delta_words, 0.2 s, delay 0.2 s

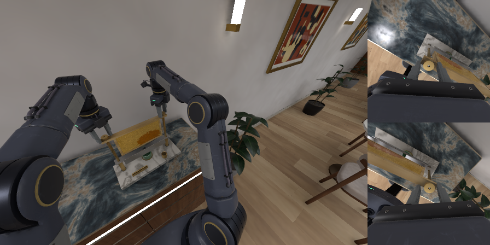R -114 388 539, 0 100 0, 34 0 94, 42. L -343 388 364, 0 100 0, 46 1 89, 42. Base. Camera 687, 0 65 76, 100 0 0

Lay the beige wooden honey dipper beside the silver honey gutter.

R right 1 up 10 near 1 L left 1 up 10 ccw 1 B500500500
